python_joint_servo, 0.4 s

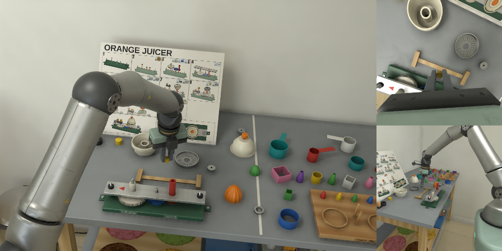R joints 28 36 3 92 4 48 -55, 568 -237 96, 10 4 -99, 45 -89 1, 15. Torso joints 532. Base. Camera -473 -351 990, 81 4 -59, 9 -99 5
arm.servo_j([0.494, 0.628, 0.058, 1.600, 0.064, 0.839, -0.959])
arm.gripper.move(0.015)
torso.move(0.532)
base.move(0.000, 0.000, 0.000)

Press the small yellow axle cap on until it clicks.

arm.servo_j([0.632, 0.457, 0.138, 1.909, 0.052, 0.742, -1.271])
arm.gripper.move(0.007)
